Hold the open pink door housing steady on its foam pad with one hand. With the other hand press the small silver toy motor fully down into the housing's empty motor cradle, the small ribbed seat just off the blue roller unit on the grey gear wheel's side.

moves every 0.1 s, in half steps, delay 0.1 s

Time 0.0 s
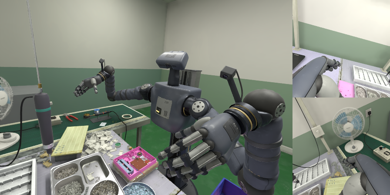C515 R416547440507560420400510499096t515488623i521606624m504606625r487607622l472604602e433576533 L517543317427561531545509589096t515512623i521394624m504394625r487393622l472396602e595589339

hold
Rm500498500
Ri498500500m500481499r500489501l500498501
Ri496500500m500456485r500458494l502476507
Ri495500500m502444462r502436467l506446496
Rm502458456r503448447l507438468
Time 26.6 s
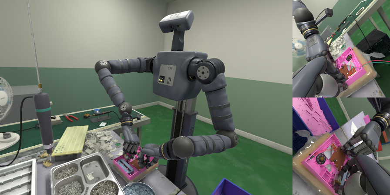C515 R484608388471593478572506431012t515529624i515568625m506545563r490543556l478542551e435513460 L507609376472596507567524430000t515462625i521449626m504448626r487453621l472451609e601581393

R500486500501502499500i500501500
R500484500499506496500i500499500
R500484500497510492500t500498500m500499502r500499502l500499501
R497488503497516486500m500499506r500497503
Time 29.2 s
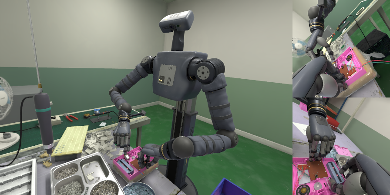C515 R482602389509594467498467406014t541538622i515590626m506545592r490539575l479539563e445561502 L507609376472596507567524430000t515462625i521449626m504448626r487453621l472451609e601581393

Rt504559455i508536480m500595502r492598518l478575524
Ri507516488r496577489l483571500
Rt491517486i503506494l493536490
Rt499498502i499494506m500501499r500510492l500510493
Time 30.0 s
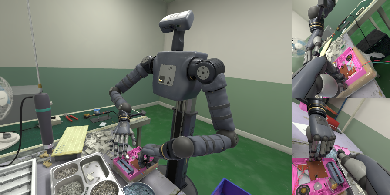C515 R482602389509594467498467406000t552583588i517591628m504581622r485593620l464593603e445561502 L507609376472596507567524430000t515462625i521449626m504448626r487453621l472451609e601581393

Rt476470493i501475497r504469452l506461460
Rt485482494i499495499l504491472
Rt494494497i500498500m500499494r500500492l503500490
R500502500t496497498i500495498m500500495r500500497l501500496
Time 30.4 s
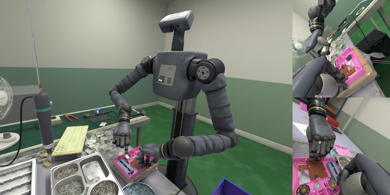C515 R482602389509594467498467406000t523546581i517553626m506543579r490540568l476539562e445561502 L507609376472596507567524430000t515462625i521449626m504448626r487453621l472451609e601581393

R500510500e510510501
R501518499l501500499e516516504
R500518500i500499500m500500499e514516503
R500514500e511512503
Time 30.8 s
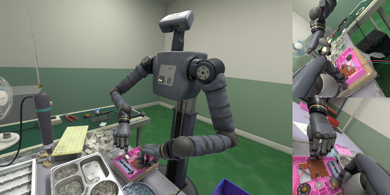C515 R482605389509594467498467406000t521545580i517548624m506543575r490540566l478538560e447563503 L507609376472596507567524430000t515462625i521449626m504448626r487453621l472451609e601581393

R500512500e510510501
R497512500e508508503
R499514501501500501500i500499500e508508503
R500512503e508506503
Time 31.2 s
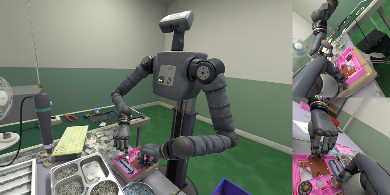C515 R482607389509594467498467406000t521545580i517549625m506543574r490540566l478538560e449565503 L507609376472596507567524430000t515461625i521449626m504448626r487453621l472451609e601581393

R500510503
hold
hold
R500512503 Lt502487496i499505498m501504499
R501514504i500499500 Li499506498
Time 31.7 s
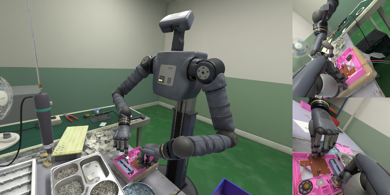C515 R482608389508594467498467406000t521544580i517548625m506543574r490540566l478538560e450565503 L507609376472596507567524430000t515461625i521449626m504448626r487453621l472451609e601581393

R501520504i500498500e511512506 Lt502487495
R501526504e514514506
R501530504e516514504
R501536504e516514504
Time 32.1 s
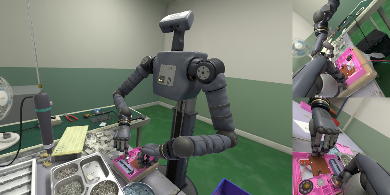C515 R482608389508594466498466406000t521544580i517549625m506543574r490540566l478538560e452567504 L507609376472596506567524430000t515461624i521449626m504448626r487453621l472451609e601581393

R501542504e516514504
R503540503e516514501
R504544504e516512501
R503544506i500500501e513512501
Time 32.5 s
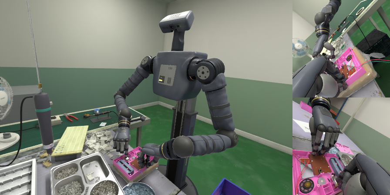C515 R482610389509593464498464407000t521544580i517547624m506543574r490540566l478538560e453568505 L507609377472596506567524430000t515461624i521449626m504448626r487453621l472451609e601581393

R503544506e511510500
Ri500499500
Ri500499500
R504544504
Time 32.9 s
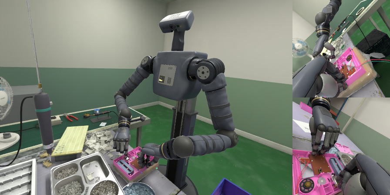C515 R482610389509593464498464407000t521544580i517551625m506543574r490540566l478538560e454569505 L507609377472596506567524430000t515461624i521449626m504449626r487453621l472451609e601581393

Ri501496499
R503536503i501495498
R503526503i501495498
R503516503i501494498
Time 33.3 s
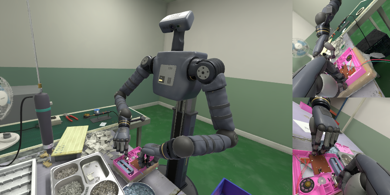C515 R482609389509593465498465406000t521544580i517551625m506543574r490540566l478538560e454569505 L507609376472596507567524430000t515461624i521449626m504448626r487453621l472451609e601581393

R503506503i501492497
R501498501i502491497
R503494500i501494498
R503494503i501495498
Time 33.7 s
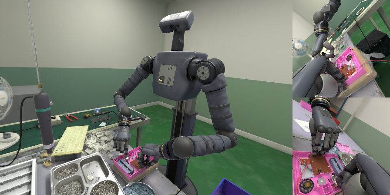C515 R482608389508594467498468405000t521544580i518544623m506543574r490540566l478538560e453568504 L507609376472596507567524430000t515461624i521449626m504448626r487453621l472451609e601581393

R503496503i500499499
Ri500502501
R501500501
hold
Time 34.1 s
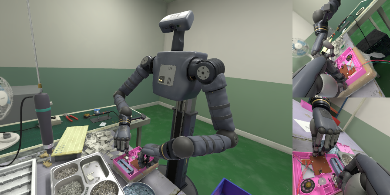C515 R482608390508594468498468405000t521544580i518546624m506543574r490540566l478538560e453568505 L507609376472596507567524430000t515461624i521449626m504448626r487453621l472451609e601581393

Ri499502501
Lt502487496m500505497
R500504500
R500508500
R500512500
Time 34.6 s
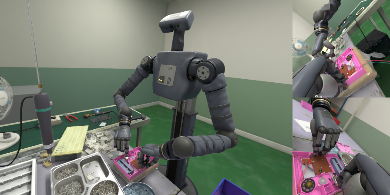C515 R482609390508594467498467405000t521544580i517547624m506543574r490540566l478538560e453568505 L507609376472596507567524430000t515461625i521449626m504449626r487453621l472451609e601581393

R500516500
R500522500
R501528501i500502501
R501534501
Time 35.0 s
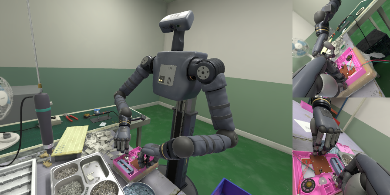C515 R482609390509594466498466406000t521544580i518546624m506543574r490540566l478538560e453568505 L507609376472596506567524430000t515461625i521449626m504449626r487453621l472451609e601581393

R500540503i499503501
R501548504i499504501
R501552504i499505502
R501556504e520516500
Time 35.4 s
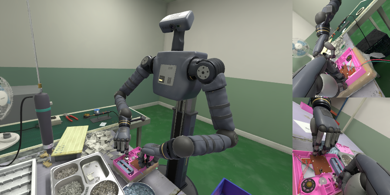C515 R482610390509593464498464407000t521544580i518545624m506543574r490540566l478538560e454568505 L507609377472596506567524430000t515461625i521449626m504449626r487453621l472451609e601581393

R500556503e521518501
Ri499506502
R501558504
hold
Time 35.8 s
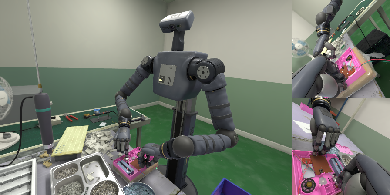C515 R482610389509593463498463407000t521544580i518545624m506543574r490540566l478538560e455569506 L507609377472596506567524430000t515461625i521449626m504449626r487453621l472451609e601581393

R501556504i499508502
R501554504
R500542503
R500524500i499506502 Lt503490497i500504499m500503499
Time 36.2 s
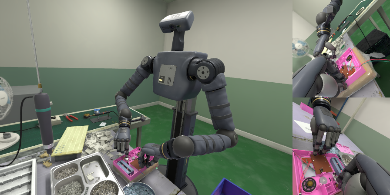C515 R482610390509593464498464407000t521544580i518546624m506543574r490540566l478538560e455569506 L507609377472596506567524430000t515461625i521449626m504449626r487453621l472451609e601581393

R499500499i499506502 Lt501497499i500501499m500501499
R497476497i499507502 Lt500501500i500499500m500499500r500499500l500499500
R496460496i499507502 Lt500502500i500497501m500498500r500497500l500497500
R497454500i500499500 L500496500t500503500i500493502m500496500r500496500l500496500
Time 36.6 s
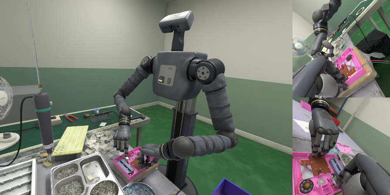C515 R482605389509594468498468405000t521544580i517552626m506543574r490540566l478538560e452568504 L507609376472596507567524430000t515463625i521449626m504448626r487452621l473450609e601581393

R499460504i500497499 L500490500t500504500i500493501m500495500r500495500l500495500
R500462506 L500480500t500511500i500487499m500488500r500485501l500486500
R497460506 L503466500t500516499i500483498m500486499r500482501l499483501
R497460506i500499500 L504450499t500511499i500485498m500487499r500486500l500483500
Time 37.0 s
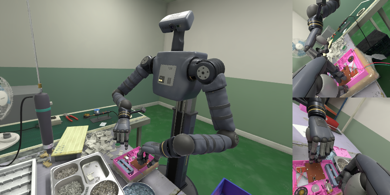C515 R481596390508594467498468405000t521544580i517549625m506543574r490540566l478538560e449565504 L507605376472596507567524430021t515473625i521437626m504436625r487439622l472437609e601581391

R499462507i500499500 L507440499m500491500r500490500l500488500
R497466506 L508436497r500493500e494496480
R500476503 L507448499
R500486503 L506468500
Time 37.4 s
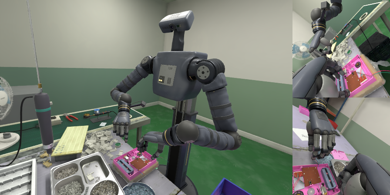C515 R481588392508594468498468405000t521544580i517548625m506543574r490540566l478538560e447562504 L509591376472596506567524430036t515479624i521427626m504428625r487427622l472425609e600580387

L503484500
R500498500
hold
hold
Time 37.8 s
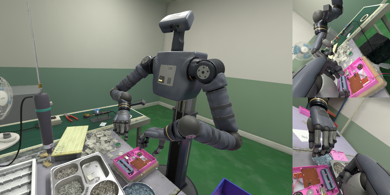C515 R481588392508594468498468405000t521544580i517548625m506543574r490540566l478538560e446562504 L509590376472596507567524430036t515479624i521427626m504428625r487427622l472425609e600579386

hold
hold
hold
hold
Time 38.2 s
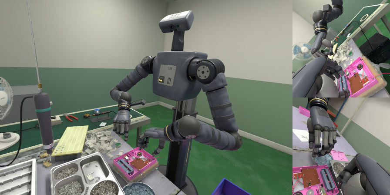C515 R481588392508594468498468405000t521544580i517548625m506543574r490540566l478538560e446562504 L509590376472596507567524430036t515479624i521427626m504428625r487427622l472425609e600579386

hold
hold
hold
hold
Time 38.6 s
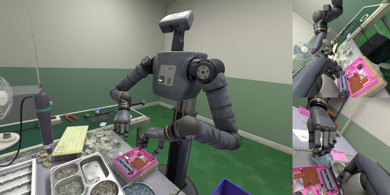C515 R481588392508594468498468405000t521544580i517548625m506543574r490540566l478538560e446562504 L509590376472596507567524430036t515479624i521427626m504428625r487427622l472425609e600579386

done
